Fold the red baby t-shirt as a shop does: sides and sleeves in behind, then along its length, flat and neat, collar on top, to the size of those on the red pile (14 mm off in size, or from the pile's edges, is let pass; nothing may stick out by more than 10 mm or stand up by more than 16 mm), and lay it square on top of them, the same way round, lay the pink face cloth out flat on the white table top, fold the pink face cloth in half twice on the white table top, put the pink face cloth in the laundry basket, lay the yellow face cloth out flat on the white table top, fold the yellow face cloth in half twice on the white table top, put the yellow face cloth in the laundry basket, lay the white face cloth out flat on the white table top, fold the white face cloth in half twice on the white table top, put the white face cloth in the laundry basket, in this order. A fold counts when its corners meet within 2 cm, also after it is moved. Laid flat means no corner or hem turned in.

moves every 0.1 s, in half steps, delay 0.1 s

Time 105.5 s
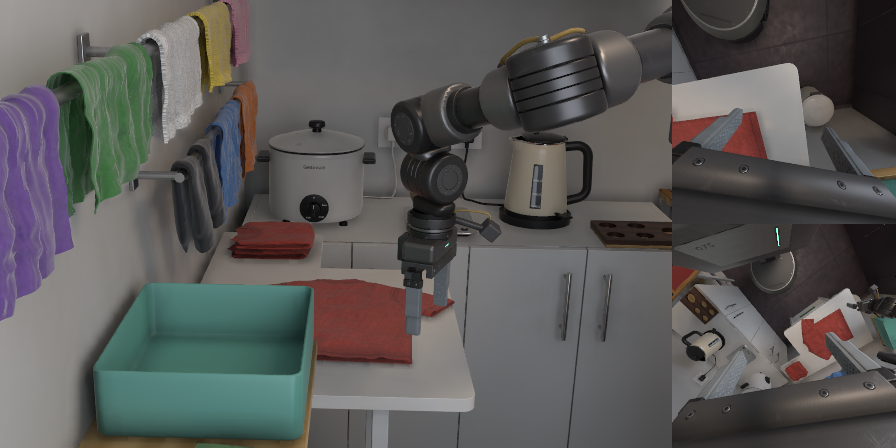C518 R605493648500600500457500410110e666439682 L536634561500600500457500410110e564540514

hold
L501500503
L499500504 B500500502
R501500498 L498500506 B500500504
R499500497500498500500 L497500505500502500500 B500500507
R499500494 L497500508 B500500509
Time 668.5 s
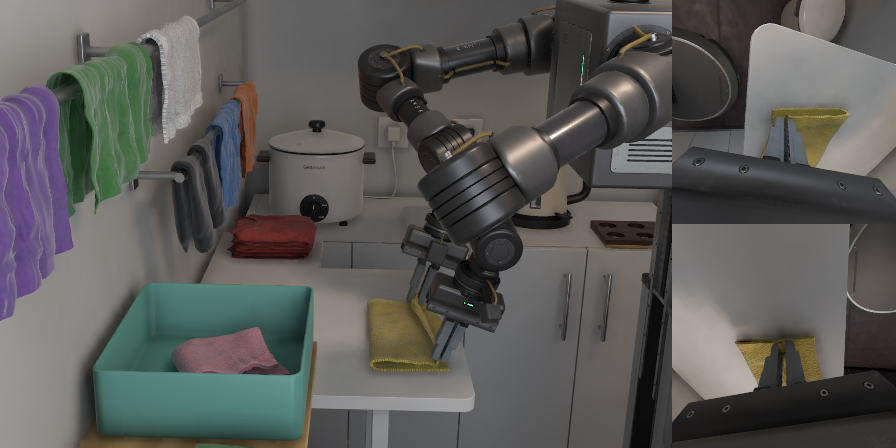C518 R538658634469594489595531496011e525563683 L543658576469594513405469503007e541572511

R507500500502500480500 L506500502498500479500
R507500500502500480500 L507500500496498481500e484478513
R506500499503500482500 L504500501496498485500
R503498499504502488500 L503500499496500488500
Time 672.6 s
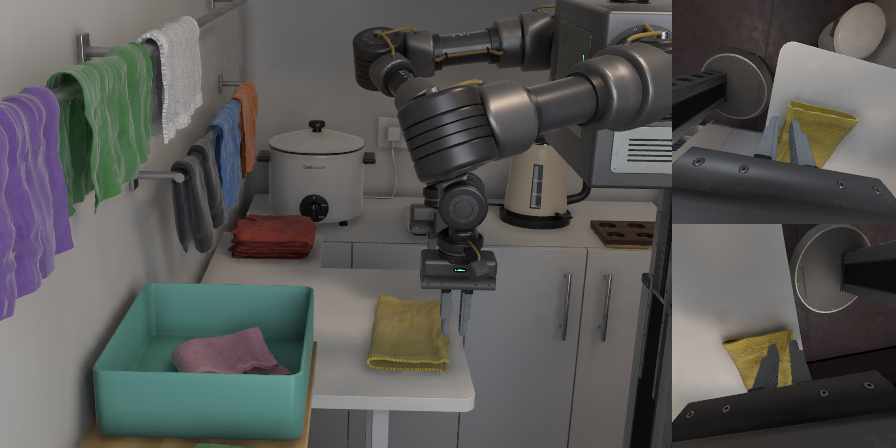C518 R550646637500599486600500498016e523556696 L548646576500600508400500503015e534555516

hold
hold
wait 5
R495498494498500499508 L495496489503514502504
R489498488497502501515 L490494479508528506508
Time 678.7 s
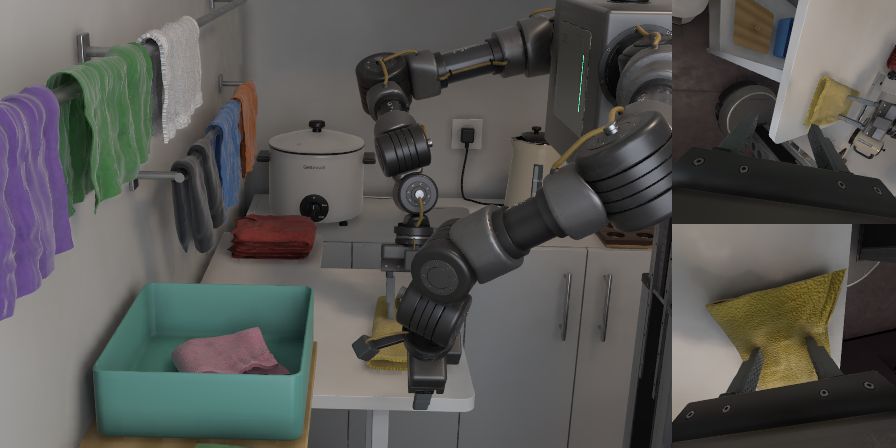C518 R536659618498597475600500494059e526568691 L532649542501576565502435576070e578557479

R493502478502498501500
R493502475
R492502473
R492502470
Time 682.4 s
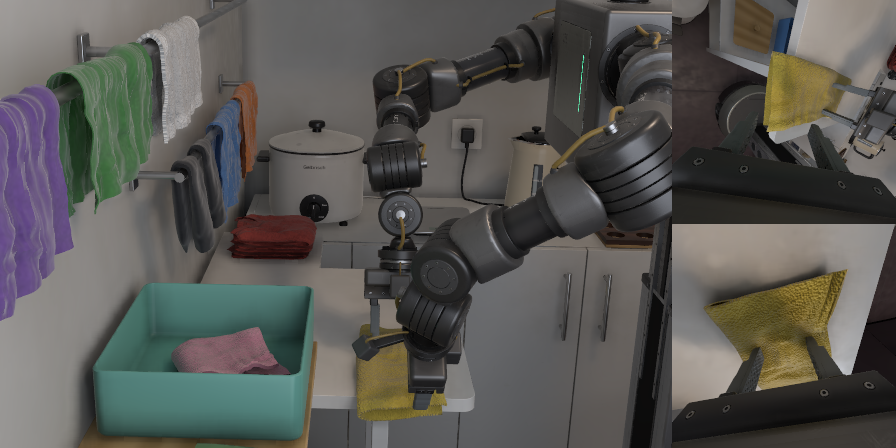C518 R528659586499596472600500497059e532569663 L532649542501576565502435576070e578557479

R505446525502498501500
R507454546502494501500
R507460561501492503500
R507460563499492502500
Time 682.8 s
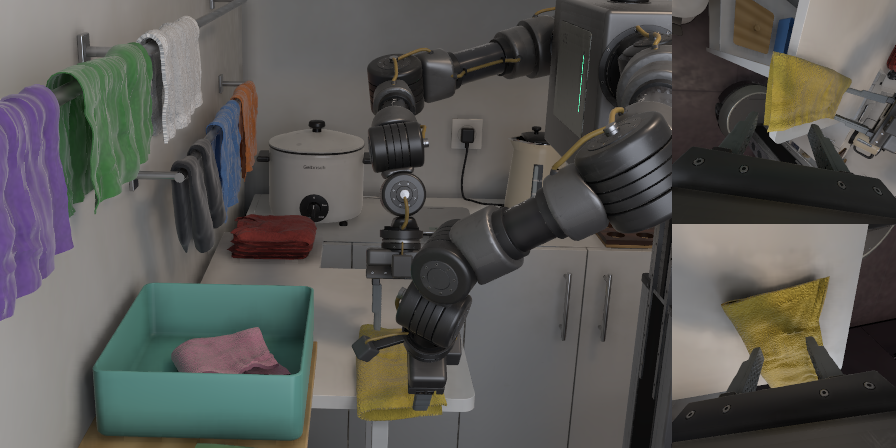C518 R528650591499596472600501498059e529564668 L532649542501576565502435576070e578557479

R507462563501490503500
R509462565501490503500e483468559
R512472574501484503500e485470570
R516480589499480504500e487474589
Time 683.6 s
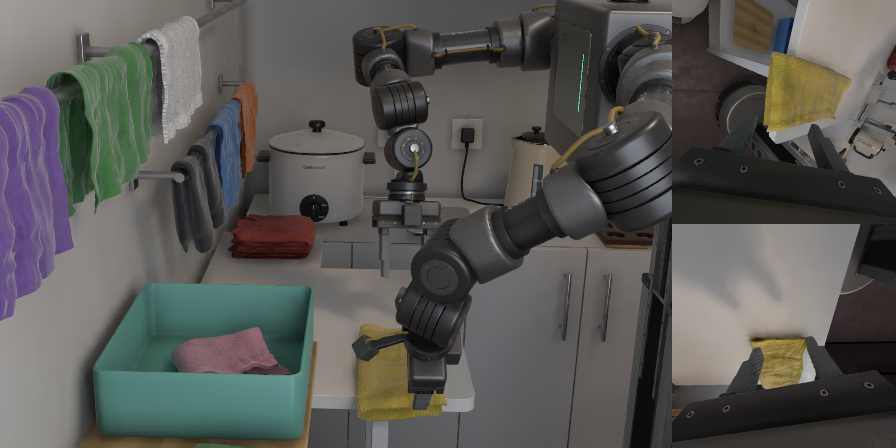C518 R533639621499596471598507519059e523554698 L532649542501576565502435576070e578557479

R518486597500476507500
R518486597500476507500
R518486600500474507500e524480602
R519486599498476506500e531478602
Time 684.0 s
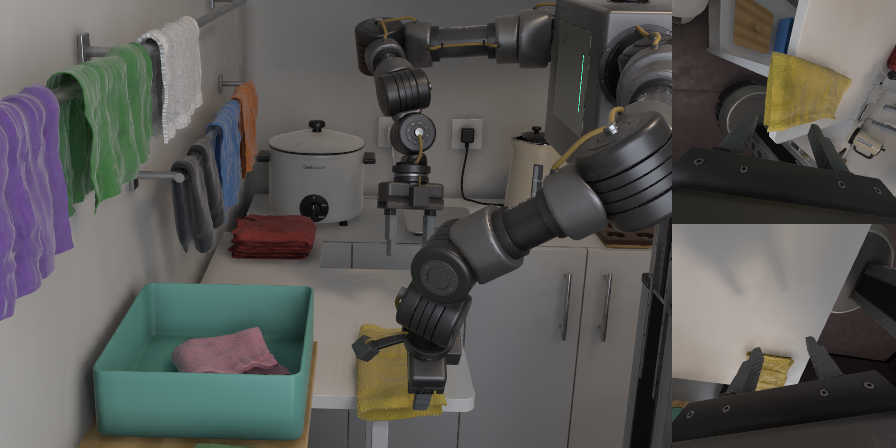C518 R536636640498596471593512535059e526552718 L532649542501576565502435576070e578557479

R518484600498476506500e541482606
R518486597500476507500
R518484597500474507500
R518486590500476507500
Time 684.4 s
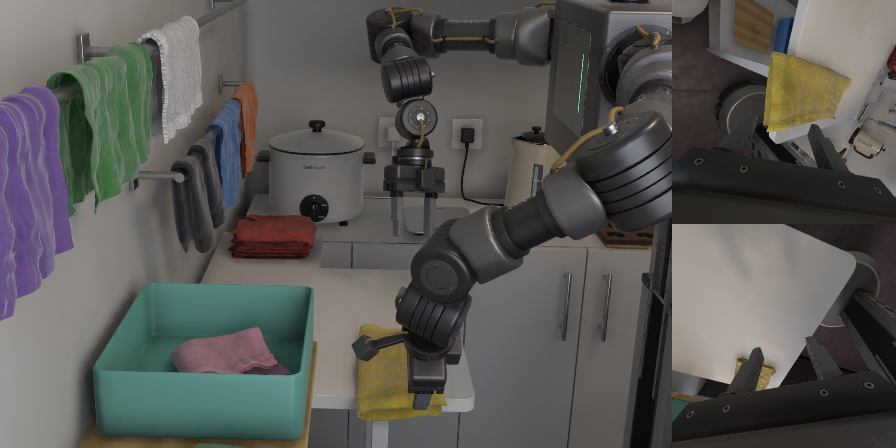C518 R540633660498595469585517549059e533549739 L532649542501576565502435576070e578557479

R511492561
R506498526500494500500
R501500503
hold
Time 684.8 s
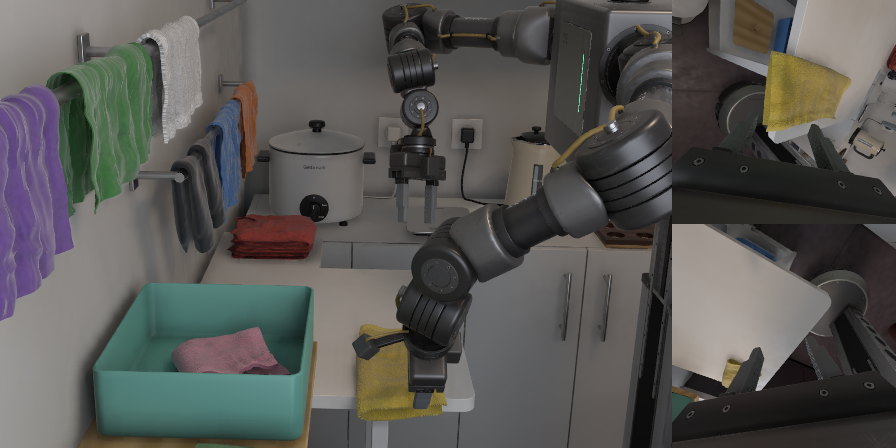C518 R542632672499595469579520558059e541547752 L532649542501576564502436576070e578557479

hold
hold
hold
R501500503
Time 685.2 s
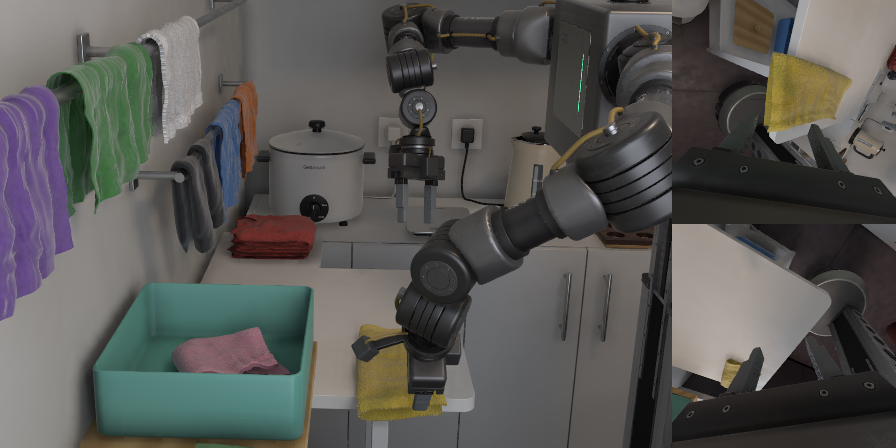C518 R542632672500595469579519559059e541547752 L532649542501576565502435576070e578557479

hold
hold
hold
R502500501
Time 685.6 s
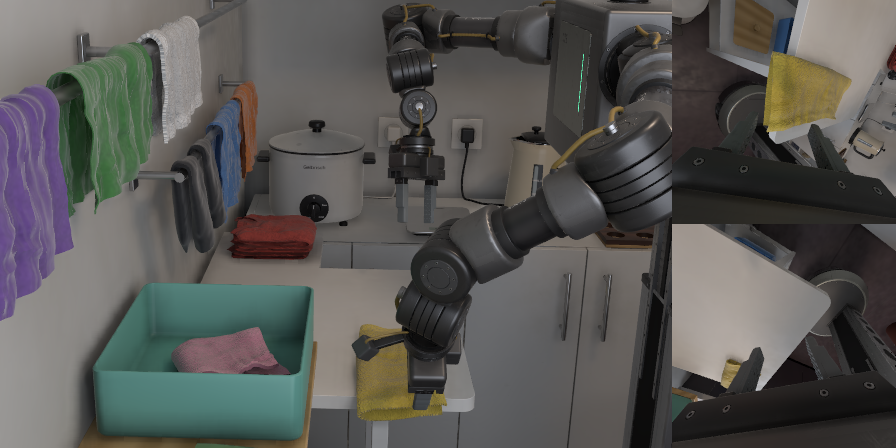C518 R542632672500595469579519559059e541547752 L532649542501576565502435576070e578557479

hold
L502510504503500499500
L502526511507500500500
L505542518513502499500
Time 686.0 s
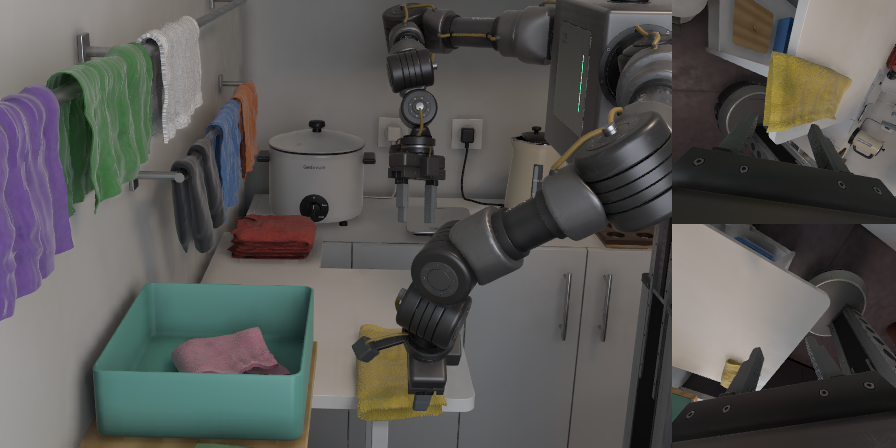C518 R542632672499595469579520558059e541547752 L532651542501576565502435576070e578557479

L505546521516502499500
L504548519514502500500
L503548517512500501500
L501538513509500501489
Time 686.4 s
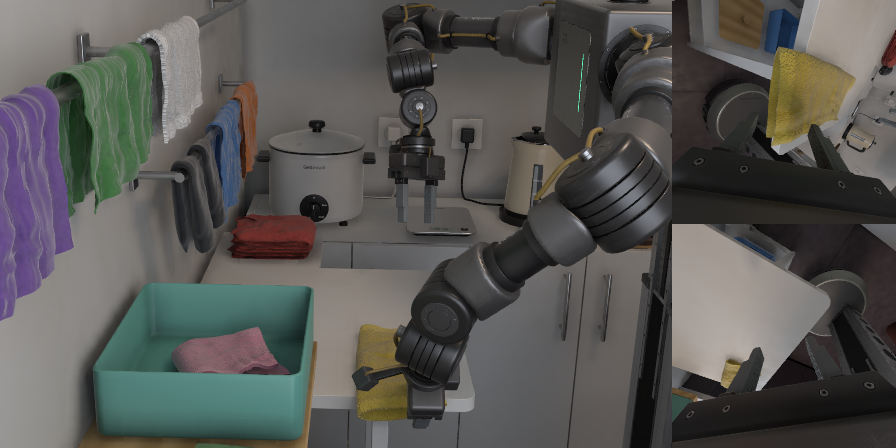C518 R542632672500595469579519558059e541547752 L533660546502569572502428569070e575563481

L500516510
L499496509502500501478
L502488511
L502488511500500500489
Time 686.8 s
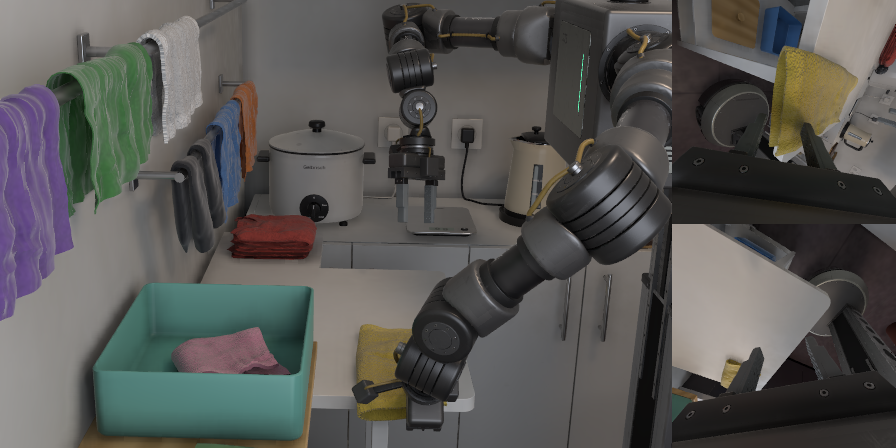C518 R542632672500595469579519558059e541547752 L533662548502567574503426567048e573567483

L502490508
L500490507498500499489
L499490509
L500488510500500500490
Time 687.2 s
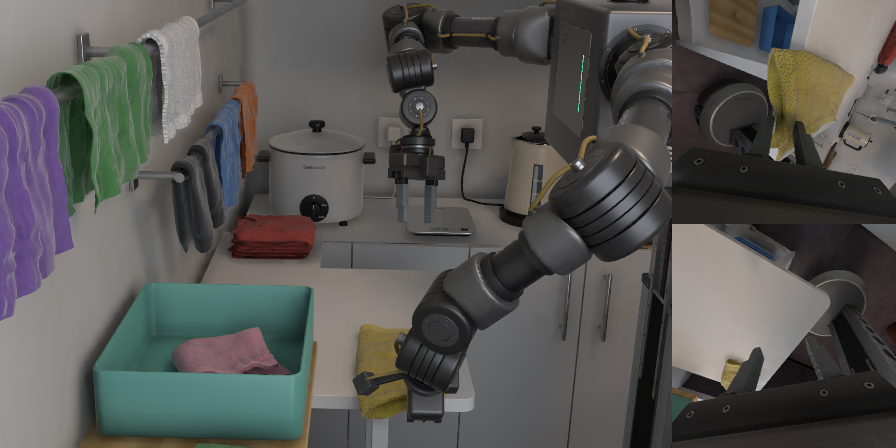C518 R542632672500595469579519558059e541547752 L533661550503567574502426567027e574566483

L500488510
L502488508500500500491
L500490507500500500491
L500492507
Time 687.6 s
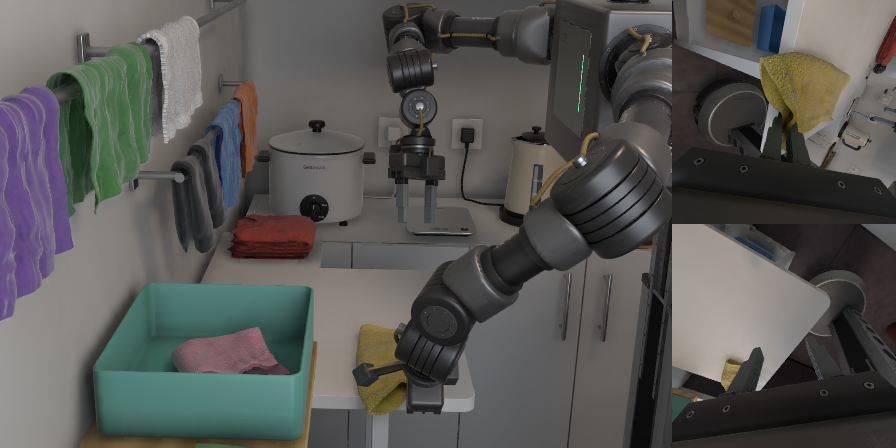C518 R542632672500595469579519559059e541547752 L533658552502567574502426567008e574565482

hold
hold
hold
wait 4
L502484504488498499500
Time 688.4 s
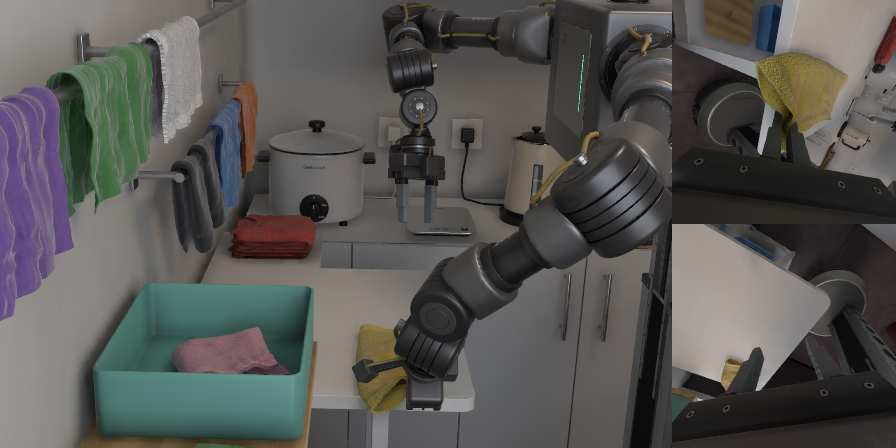C518 R542632672500595469579519558059e541547752 L533658552503567574502426567008e574565482

L502468508478498500500
L499456512470498501500
L501456516470500501500
L501458520470500501500
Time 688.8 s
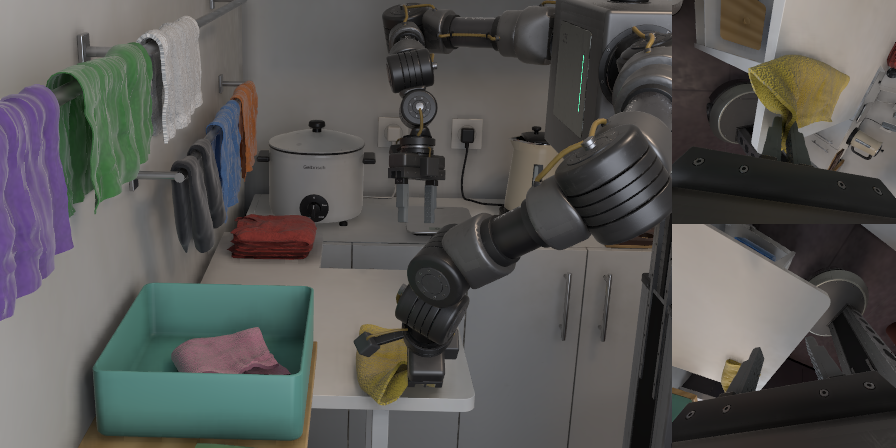C518 R542632672500595469579519559059e541547752 L533652554502577564502436577008e574561481

L501462523470502501500
L501464527468502500500e455472520
L501468530468500500500e445474527
L500470534468500500500e432476538
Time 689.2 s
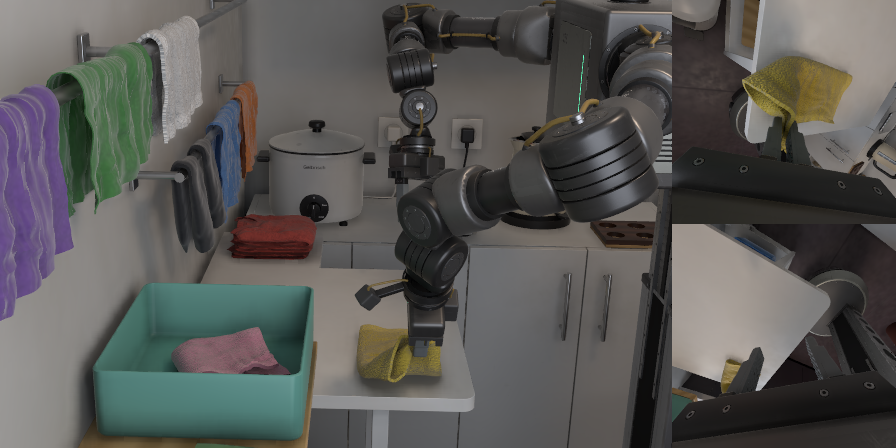C518 R542632672500595469579519559059e541547752 L533644558501588547502453588008e569556483

L501474537468500500500e424476547
L501478540470500501500e416480561
L501482540470500501500e412476570
L502484543470500501500e407476584
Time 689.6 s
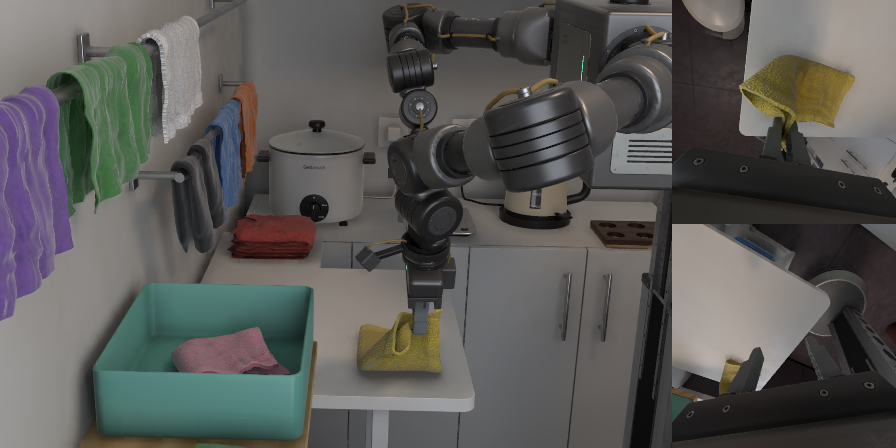C518 R542631672500595469579519558059e541548752 L533639566501596528502472596008e555551491

L502490543468500500500
L501494544468500500500
L502498546468500500500e409474627
L502504546468500500500e419466641
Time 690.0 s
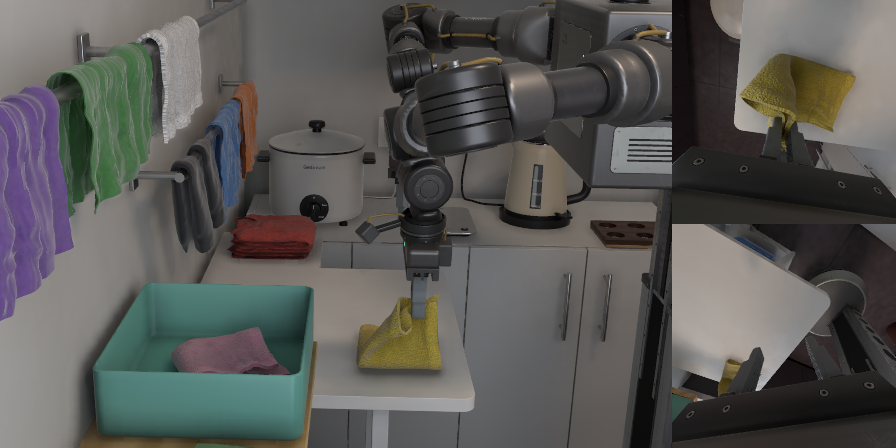C518 R542632672500595469579519559059e541547752 L534638574500600508502492600008e537547510

L501506544469500503500e428458652
L502510543469500503500e442462657
L504512539470500501500e458474648
L503510527480500501500e476484601
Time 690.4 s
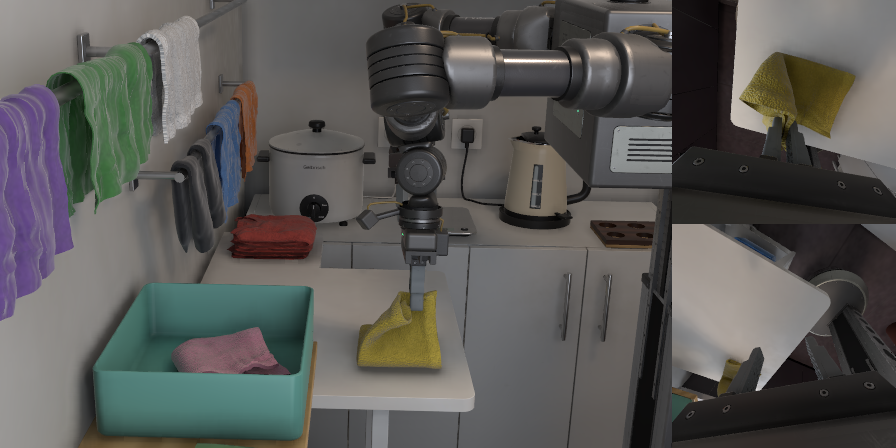C518 R542632672500595469579519559059e541547752 L534639583499599487502513599008e523540538

hold
hold
hold
hold
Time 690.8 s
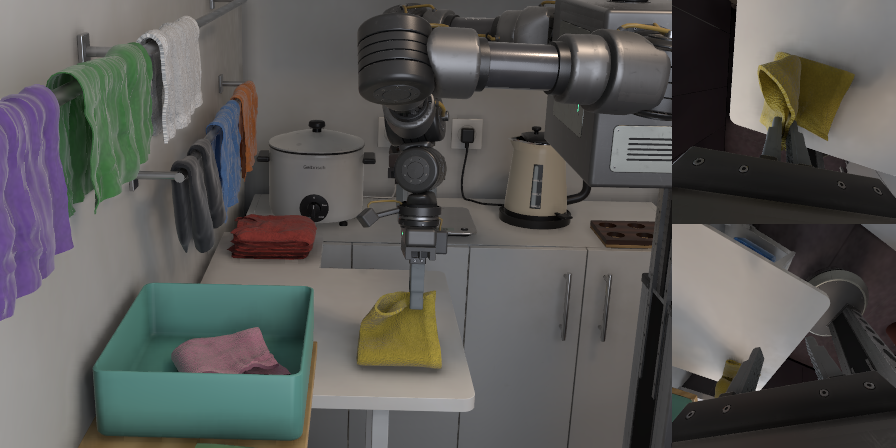C518 R542632672500595469579520559059e541547752 L534640585499598481502519598008e520538551

hold
hold
L499500502
hold
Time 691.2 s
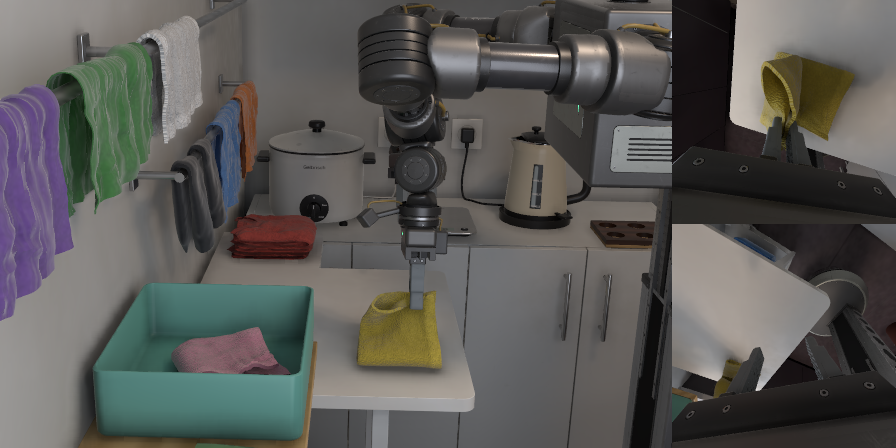C518 R542632673500595469579520558059e541547752 L534640585499598481502519598008e520538550

hold
hold
hold
L500510514487500498500e493500559
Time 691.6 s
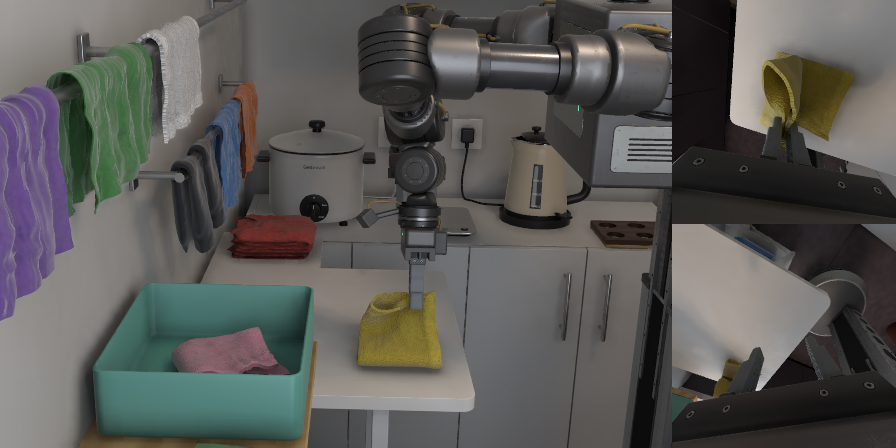C518 R542632672500595469579519558059e541547752 L534640585499598481502519598008e520538551

L501520527475502497500e490500612
L501528537470502498500e494506642
L502528536468500500500e505516640
L501532530467500502500e511522634
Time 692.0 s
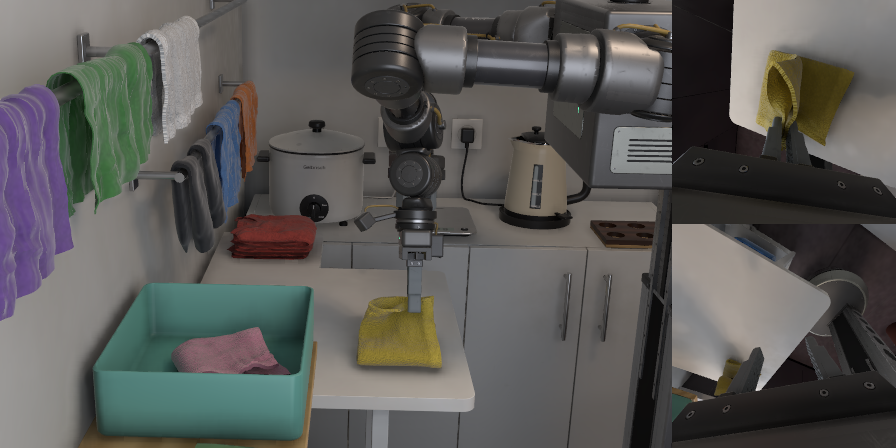C518 R542632672500595469579519559059e541547752 L534644590500594466503534594008e519539567

L501536523469500503500e518536622
L502538518470500501500e524546609
L501538516473500501500e527552591
L499524512480500501500e521538561
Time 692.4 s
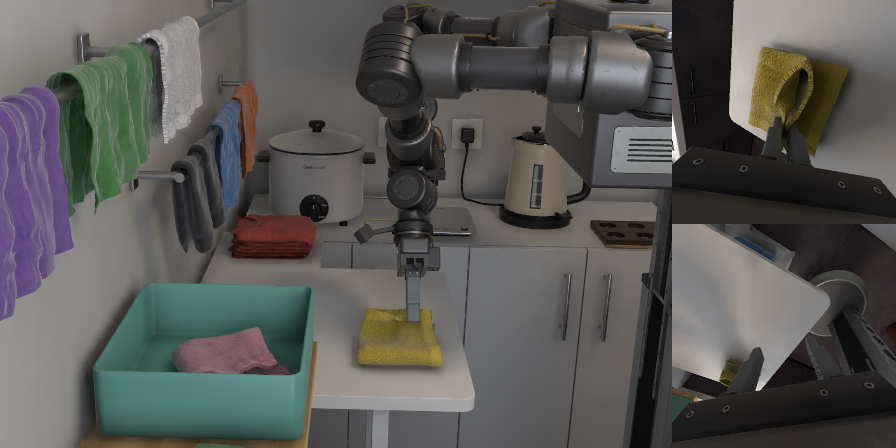C518 R542632672500595469579519558059e541547752 L534651594499585448503552585008e522545591

hold
hold
hold
L501500498
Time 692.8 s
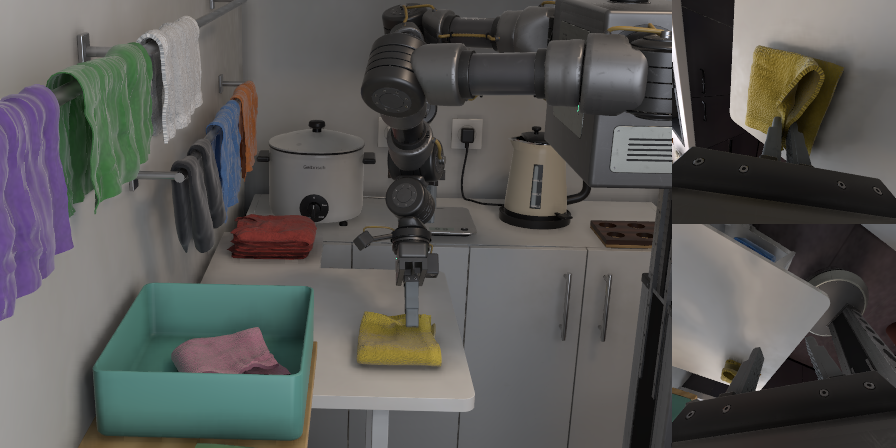C518 R542632672500595469579520559059e541547752 L534653596499582442503558582008e525550599

hold
L502500501
L503500499
hold
